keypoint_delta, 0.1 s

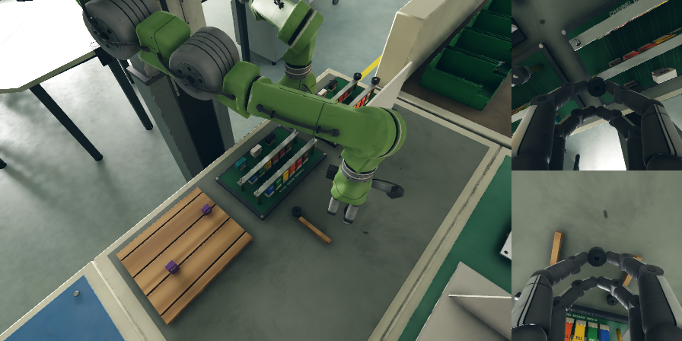R 159 580 289, 0 100 -1, -42 -1 -91, 18, tips 19 -16 147, 18 18 147, -18 6 143, -18 -6 142. L 68 539 541, 0 100 0, -95 0 -31, 18, tips 18 17 146, 18 -17 146, -18 -6 142, -18 6 142. Base. Camera 1492, -6 82 57, 100 7 0

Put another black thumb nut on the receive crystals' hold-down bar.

R447482519495501486504501515t500512496i500483493m500495498r500505498 L499499500514500505486500496t500489496i500516494m500504498r500496498 B500500500
